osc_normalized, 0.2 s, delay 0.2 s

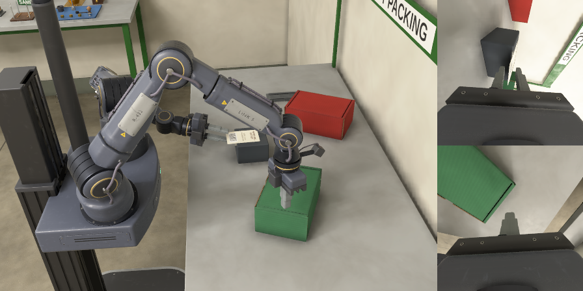R 538 -205 159, 0 0 -100, 39 -92 0, 0. L 393 268 78, 96 -24 -17, 18 0 98, 24. Base. Camera 376 -1132 986, 0 83 -56, 100 -3 -6

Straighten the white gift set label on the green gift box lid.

[-0.003, 0.000, 0.002, 0.000, 0.000, 0.000, 0.98, -0.001, -0.003, 0.027, 0.000, 0.000, 0.000, 1.00, 0.000, 0.000, 0.000]
